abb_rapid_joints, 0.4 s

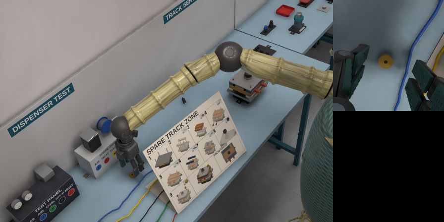R joints 105 -10 61 62 -61 -71 -21, 800 295 70, 0 0 -100, -99 11 0, 66. Torso joints 643. Base. Camera -47 1008 1440, 46 -54 -70, -82 -57 -11
MoveAbsJ [104.8,-9.9,61.0,62.1,-60.6,-70.7,-21.0], vmax, fine, tool0;
g_MoveTo 66.2;
Set_torso [643.4];
Set_base [0.0,0.0,0.0];

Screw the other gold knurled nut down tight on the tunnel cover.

MoveAbsJ [103.3,-11.0,60.0,60.4,-60.6,-69.7,-21.5], vmax, fine, tool0;
g_MoveTo 43.2;
Set_base [0.1,0.0,0.0];
